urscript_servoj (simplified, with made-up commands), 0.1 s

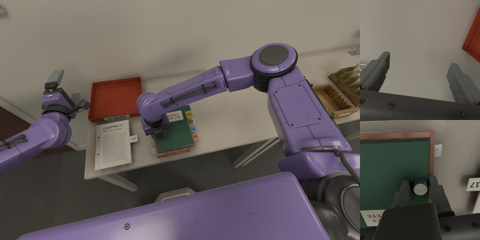R joints 95 14 66 102 -67 -79 -80, 405 15 77, 0 0 -100, -16 99 0, 32. L joints 93 80 66 130 -32 60 -2, 573 292 261, 99 0 -15, -15 0 -99, 94. Torso joints 738. Base. Head -12 60. Camera 115 -14 686, 48 -10 -87, -21 -98 0
right: servoj([1.6629, 0.2460, 1.1508, 1.7794, -1.1746, -1.3730, -1.4010])
right: rq_move(167)
left: servoj([1.6203, 1.3889, 1.1472, 2.2665, -0.5636, 1.0499, -0.0273])
left: rq_move(0)
set_torso([0.738])
set_base([0.000, 0.000, 0.0000])
set_head([-0.2128, 1.0522])

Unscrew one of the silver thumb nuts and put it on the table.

right: servoj([1.7455, 0.2056, 1.0710, 1.7793, -1.1320, -1.2777, -0.7390])
left: servoj([1.6213, 1.3896, 1.1481, 2.2677, -0.5613, 1.0496, -0.0295])
set_base([0.000, 0.000, -0.0002])
